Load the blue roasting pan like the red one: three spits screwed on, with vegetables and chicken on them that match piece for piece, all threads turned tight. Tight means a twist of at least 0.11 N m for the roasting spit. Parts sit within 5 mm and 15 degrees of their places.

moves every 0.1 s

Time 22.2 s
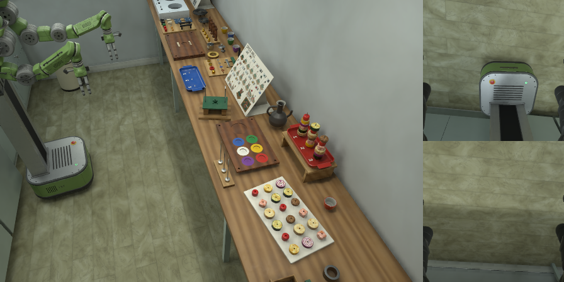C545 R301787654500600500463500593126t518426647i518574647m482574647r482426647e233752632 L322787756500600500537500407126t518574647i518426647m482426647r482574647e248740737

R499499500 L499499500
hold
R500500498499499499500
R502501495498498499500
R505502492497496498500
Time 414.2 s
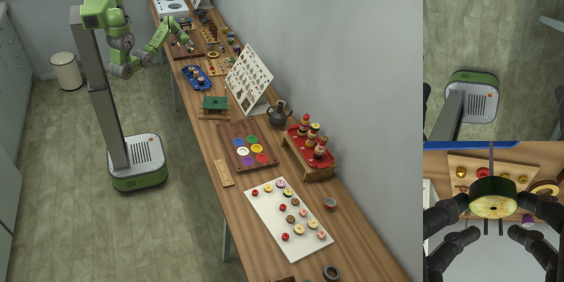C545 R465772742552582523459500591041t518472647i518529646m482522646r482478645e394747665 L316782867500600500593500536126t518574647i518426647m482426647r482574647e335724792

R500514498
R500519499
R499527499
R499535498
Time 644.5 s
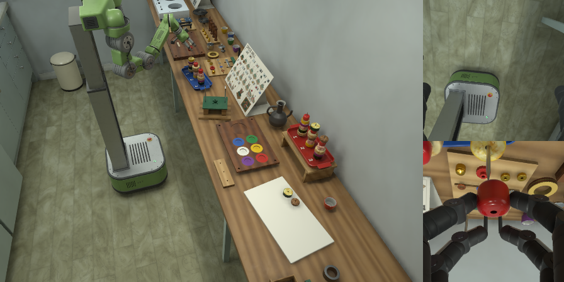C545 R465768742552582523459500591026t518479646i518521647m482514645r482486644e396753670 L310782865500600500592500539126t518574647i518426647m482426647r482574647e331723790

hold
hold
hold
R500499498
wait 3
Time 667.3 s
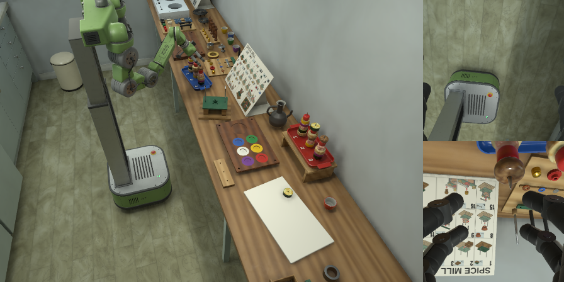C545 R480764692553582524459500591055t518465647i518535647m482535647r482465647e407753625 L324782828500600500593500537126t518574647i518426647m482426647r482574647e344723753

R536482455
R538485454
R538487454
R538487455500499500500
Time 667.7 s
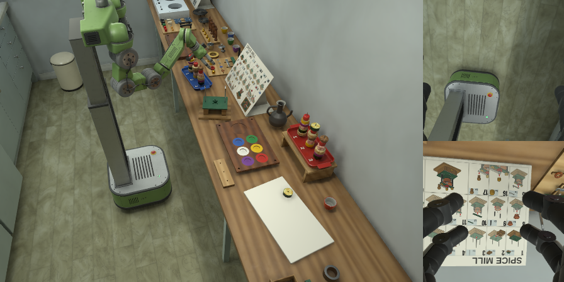C545 R496758673552582524458499591055t518464647i518535647m482535647r482465647e412751619 L325782828500600500593500537126t518574647i518426647m482426647r482574647e344723753

R535487457
R532488461
R524491470
R515494480
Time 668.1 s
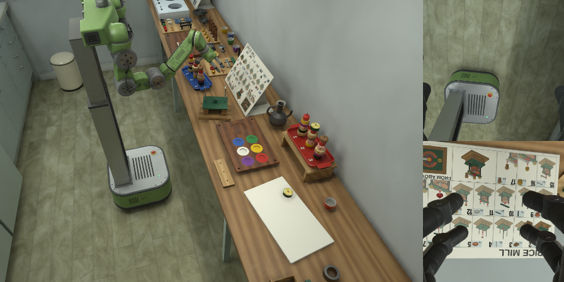C545 R508754659551582525458499591055t518464647i518535647m482535647r482465647e420748615 L325782828500600500593500537126t518574647i518426647m482426647r482574647e344723753

R507496490
hold
R499499498
hold
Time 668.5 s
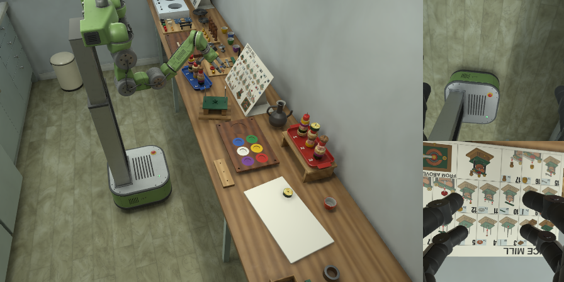C545 R510754656552582524458500591055t518464647i518535647m482535647r482465647e421747615 L325782828500600500593500537126t518574647i518426647m482426647r482574647e344723753

hold
B500496500
B501488500
B501479500
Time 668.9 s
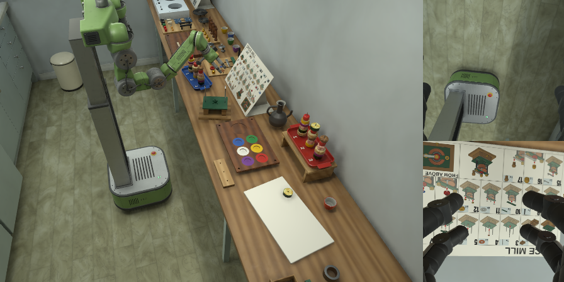C545 R510753654552582524458500591055t518464647i518535647m482535647r482465647e422747612 L326782826500600500593500537126t518574647i518426647m482426647r482574647e345723751

R501500495500500500500 B501471500
B502463500
B502455500
B502449500
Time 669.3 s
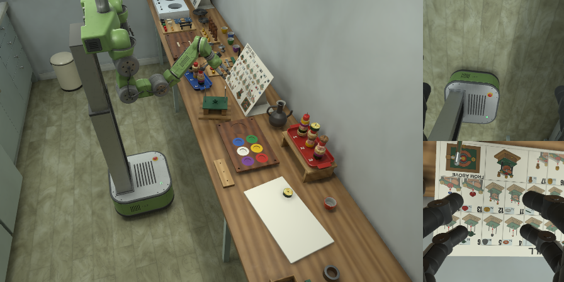C545 R516754640552582524458500591055t518464647i518535647m482535647r482465647e427747598 L330782811500600500593500537126t518574647i518426647m482426647r482574647e350723736

B503444500
B503440500
B503436500
B503432500
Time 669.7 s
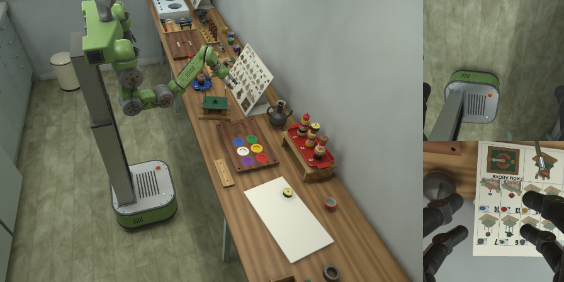C545 R525754612552582524458500591055t518464647i518535647m482535647r482465647e435747573 L340782783500600500593500537126t518574647i518426647m482426647r482574647e359723711

B504431500
B504430500
B503430500
B503431500
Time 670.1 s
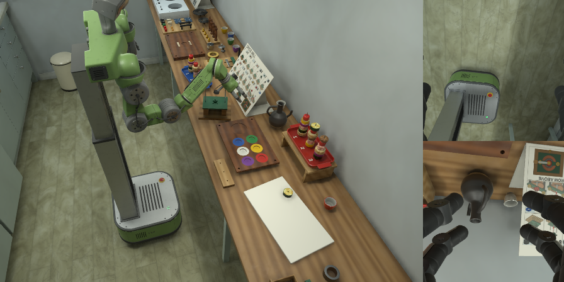C545 R536754583552582524458500591055t518464647i518535647m482535647r482465647e445747545 L350782754500600500593500537126t518574647i518426647m482426647r482574647e369723683

B503434500
B503438500
B503442500
B503448500
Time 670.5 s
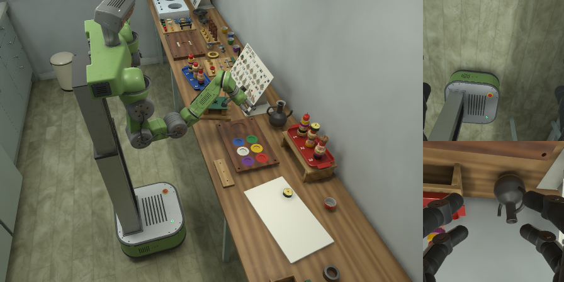C545 R544754557552582524458500591055t518464647i518535647m482535647r482465647e454747519 L359781729500600500593500537126t518574647i518426647m482426647r482574647e377723657

B502454501
B502460500
B502468500
B501476500
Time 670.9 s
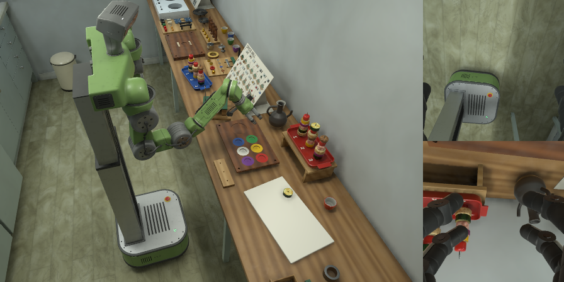C545 R549754543552582524458500591055t518464647i518535647m482535647r482465647e460747502 L364781714500600500593500537126t518574647i518426647m482426647r482574647e383723640

B500484500
hold
hold
hold
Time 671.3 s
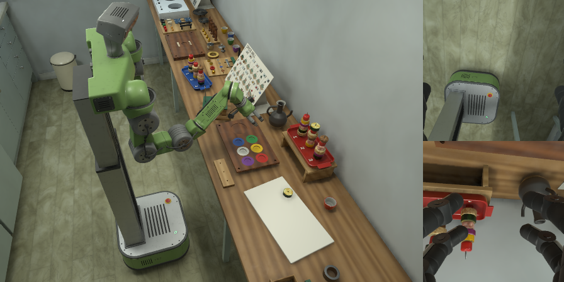C545 R550754540552582524458500591055t518464647i518535647m482535647r482465647e461747498 L365781711500600500593500537126t518574647i518426647m482426647r482574647e384723636

hold
hold
hold
hold
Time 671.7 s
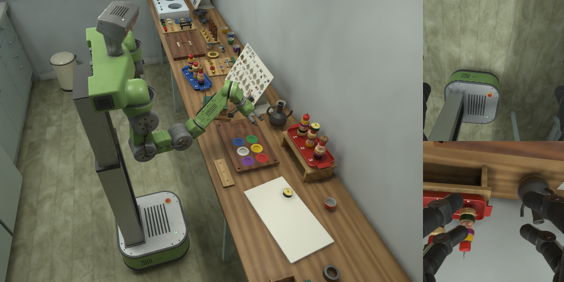C545 R550754540552582524458500591055t518464647i518535647m482535647r482465647e461747498 L365782711500600500593500537126t518574647i518426647m482426647r482574647e384723636

hold
hold
hold
R505506490
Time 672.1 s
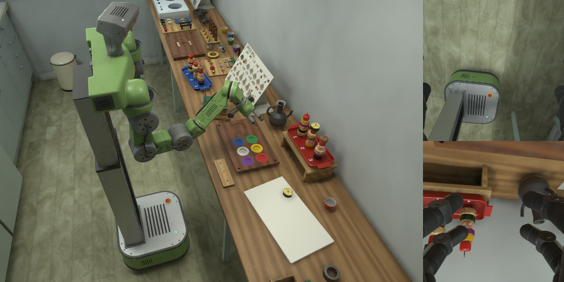C545 R550754540552582524458500591055t518464647i518535647m482535647r482465647e461747498 L365782711500600500593500537126t518574647i518426647m482426647r482574647e384723636

R511513478
R518521466
R524527457
R526531453
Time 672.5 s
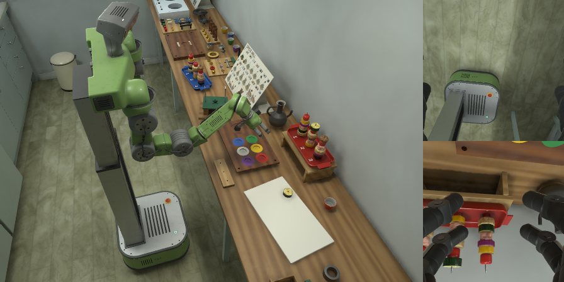C545 R559764524551582524458500591055t518464647i518535647m482535647r482465647e463751493 L365782711500600500593500537126t518574647i518426647m482426647r482574647e385723636

R526531453
R526531454
R527531453
R527530453500500499500
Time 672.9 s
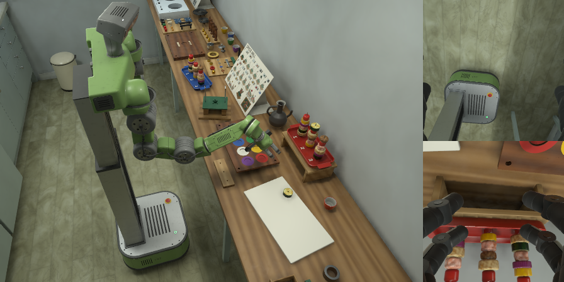C545 R571778504551582525457500590055t518464647i518535647m482535647r482465647e467755486 L365782711500600500593500537126t518574647i518426647m482426647r482574647e384723636

R527530453
R527531452
R526531452
R526530454
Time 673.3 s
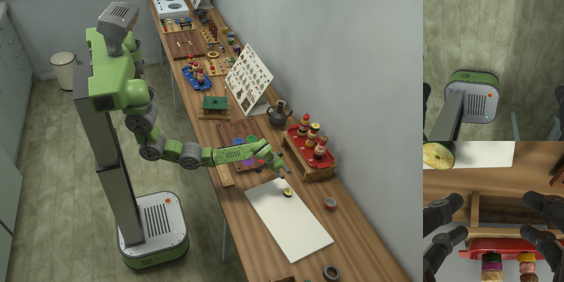C545 R582791484551582525457499590055t518464647i518535647m482535647r482465647e474756478 L365782711500600500593500537126t518574647i518426647m482426647r482574647e384723636

R524528457
R519521467
R512514477
R505506488
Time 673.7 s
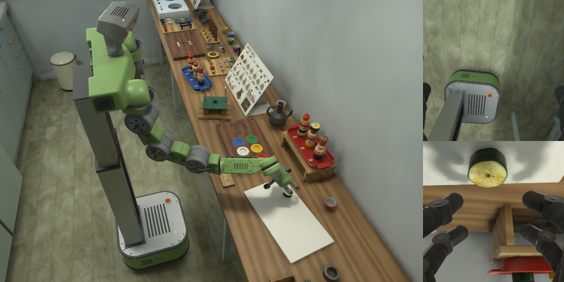C545 R589800471552582525457500590055t518464647i518535647m482535647r482465647e481754471 L365782711500600500593500537126t518574647i518426647m482426647r482574647e384723636

R501501496
hold
hold
hold
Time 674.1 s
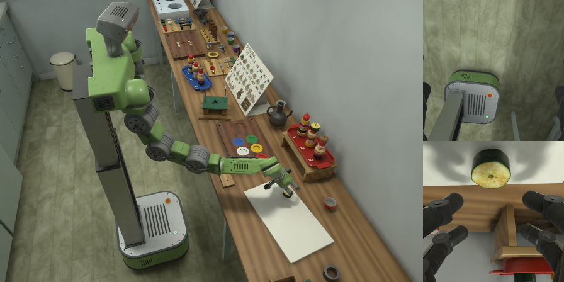C545 R589800471552582524457500590055t518464647i518535647m482535647r482465647e482754471 L365782711500600500593500537126t518574647i518426647m482426647r482574647e384723636

hold
R505512501500499500500e505494500
R509523503t500503500i500497500m500497500r500503500e509496501 Le500497500
R506528502t500509500i500491500m500492500r500508500e507500501
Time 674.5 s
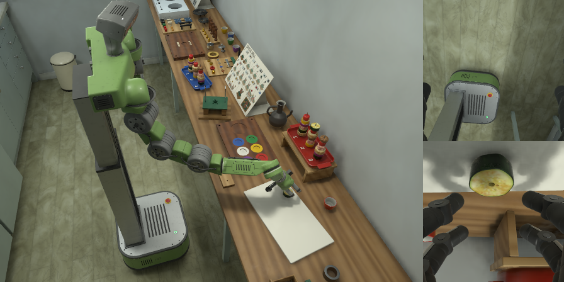C545 R592806472551582525457500590052t518466647i518534647m482534647r482466647e484753471 L365782711500600500593500537126t518574647i518426647m482426647r482574647e384722636

R502527500t500509500m500491500r500508500e503504500
R499516499t500505499i500493499m500493499r500507499
Rt500504498i500493498m500494498r500506498
Rt500506499i500490498m500493499r500507499
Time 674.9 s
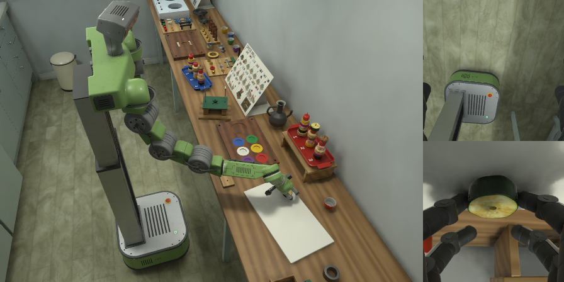C545 R592812472552582525457500590042t518471646i518529646m482525645r482475645e484754471 L365782711500600500593500537126t518574647i518426647m482426647r482574647e384723636

R500500499t500507499i500492498m500495499
R500500499
hold
R499498499
R499487500
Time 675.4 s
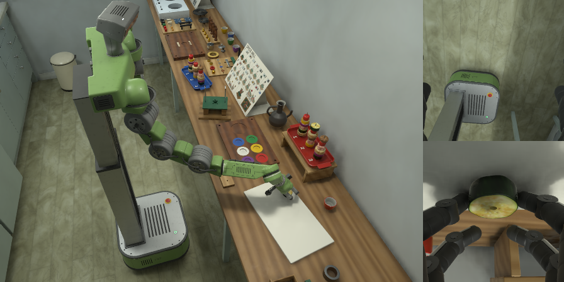C545 R592812472552582525457500590041t518472647i518529646m482521645r482479645e484754471 L365782711500600500593500537126t518574647i518426647m482426647r482574647e384723636

R498474503
R489464516
R479462531
R473463543
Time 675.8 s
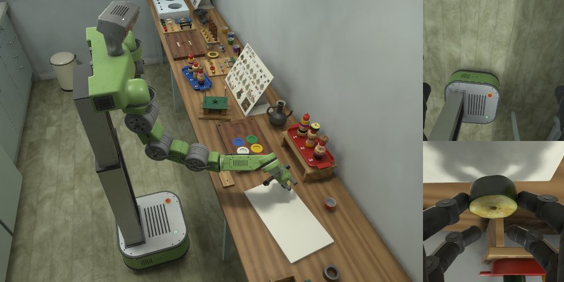C545 R588798479552582524457500590041t518472647i518529646m482521645r482479645e479754475 L365781711500600500593500537126t518574647i518426647m482426647r482574647e384723636

R470466549
R469468550
R469469550
R469469550501500501500
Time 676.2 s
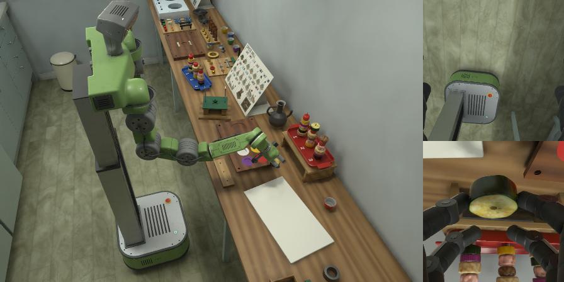C545 R575784501552582524457501590041t518472647i518529646m482521645r482479645e469755484 L365782711500600500593500537126t518574647i518426647m482426647r482574647e384723636

R469469550
R469468550
R469468550
R468468550e492493518 Le500499501
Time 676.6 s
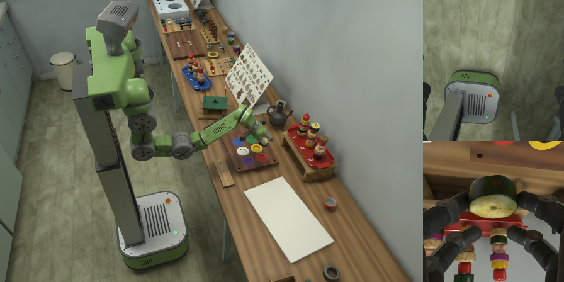C545 R563771523552582524458500591041t518472647i518529646m482521645r482479645e462753491 L365782711500600500593500537126t518574647i518426647m482426647r482574647e384723636

R468468550
R470470549
R472472545
R478478534
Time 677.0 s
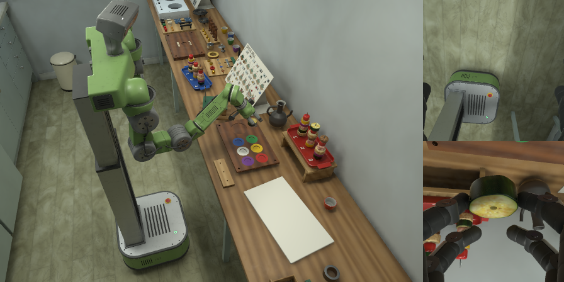C545 R550758545552582524458500591041t518472647i518529646m482521645r482479645e460748499 L365782711500600500593500537126t518574647i518426647m482426647r482574647e385722636

R485485523500500500500
R492492511
hold
hold
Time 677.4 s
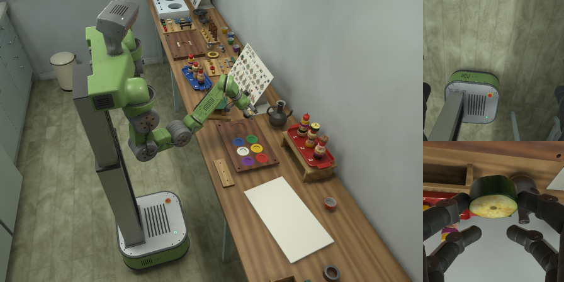C545 R546754551552582524458501591041t518472647i518529646m482521645r482479645e460746502 L365782711500600500593500537126t518574647i518426647m482426647r482574647e385722636

hold
hold
B500503500
B500507500
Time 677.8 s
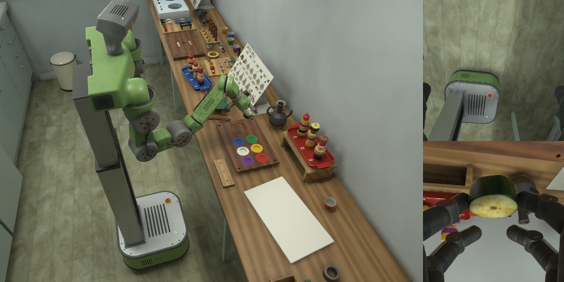C545 R546754551552582524458500591041t518472647i518529646m482521645r482479645e459746502 L365782711500600500593500537126t518574647i518426647m482426647r482574647e384722637

B499513500
B499519500
B499524499
R498498501500500500500 B499529499
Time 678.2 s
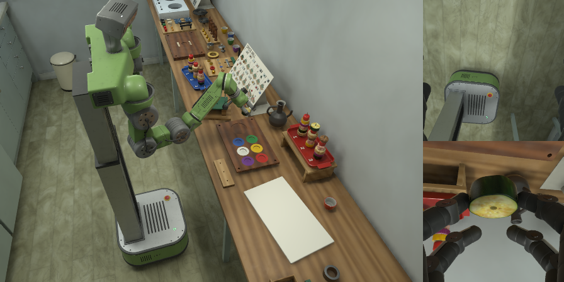C545 R544754558552582524458500591041t518472647i518529646m482521645r482479645e457746510 L363781718500600500593500537126t518574647i518426647m482426647r482574647e382722644

B498533500
B498538500
B498542500
B498545499
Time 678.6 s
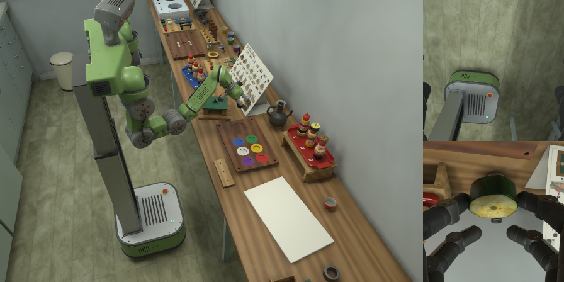C545 R538754573552582524458500591041t518472647i518529646m482521645r482479645e452746525 L358781734500600500593500537126t518574647i518426647m482426647r482574647e377722659

B497548499
B497552500
B497555500
B497557499
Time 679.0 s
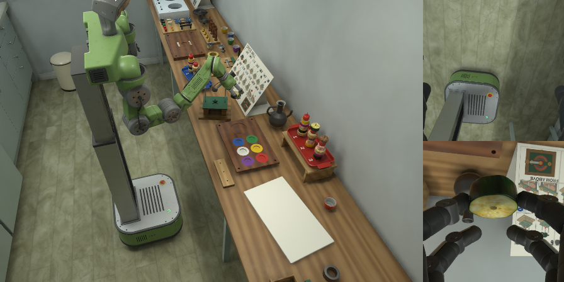C545 R531754594552582524458500591041t518472647i518529646m482521645r482479645e444746546 L350781755500600500593500537126t518574647i518426647m482426647r482574647e370722680

B497557499
B497559500
B497560500
B497559499
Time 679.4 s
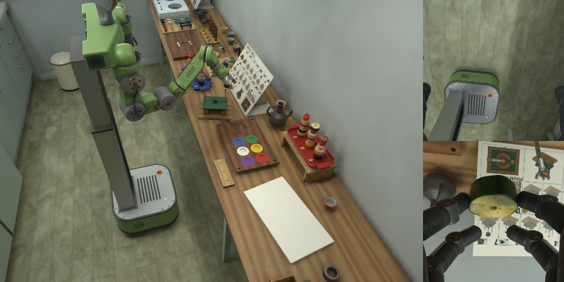C545 R523754618552582524458500591041t518472647i518529646m482521645r482479645e436746570 L342782779500600500593500537126t518574647i518426647m482426647r482574647e361722704

B497559499
B497558499
B497557500
B498555500
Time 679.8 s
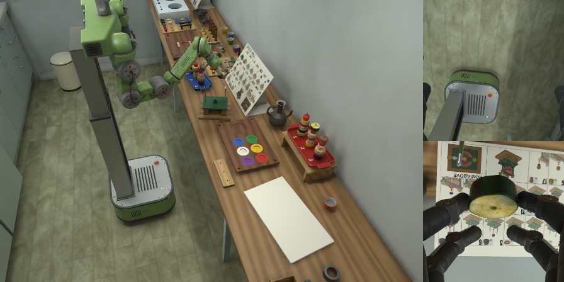C545 R516754639552582524458500591041t518472647i518529646m482521645r482479645e428746594 L335782801500600500593500537126t518574647i518426647m482426647r482574647e353722728

B498552499
R500500498 B498549499
B497546500
B498543500
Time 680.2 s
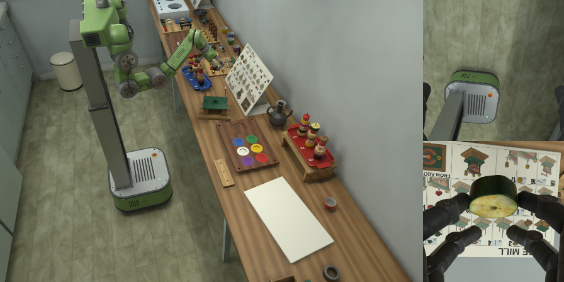C545 R508754663552582524458500591041t518472647i518529646m482521645r482479645e421746614 L328782824500600500593500536126t518574647i518426647m482426647r482574647e347722749

B498538499
B498534499
B498530500
B499525500
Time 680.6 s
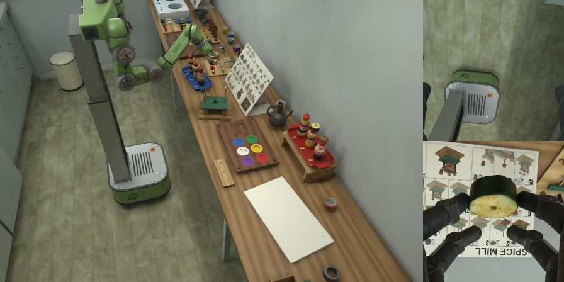C545 R503754676552582523459500591041t518472647i518529646m482521645r482479645e416746628 L324782837500600500593500536126t518574647i518426647m482426647r482574647e342722763

B499519500
B499514500
B500509500
hold
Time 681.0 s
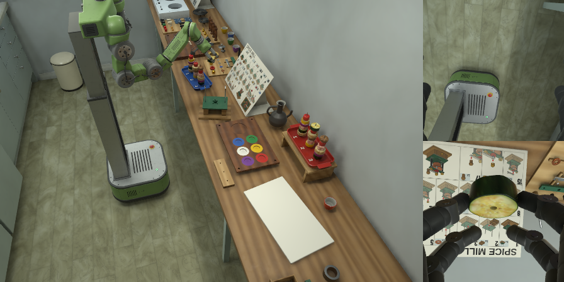C545 R501754683552582523459500591041t518472647i518529646m482521645r482479645e414746635 L321782845500600500593500536126t518574647i518426647m482426647r482574647e340722769

hold
hold
hold
hold
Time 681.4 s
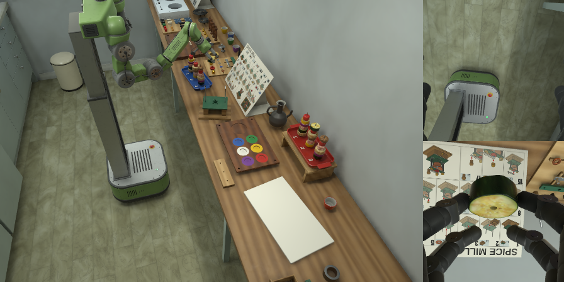C545 R501754683552582524459500591041t518472647i518529646m482521645r482479645e414746635 L321781845500600500593500536126t518574647i518426647m482426647r482574647e340722770

hold
hold
hold
hold
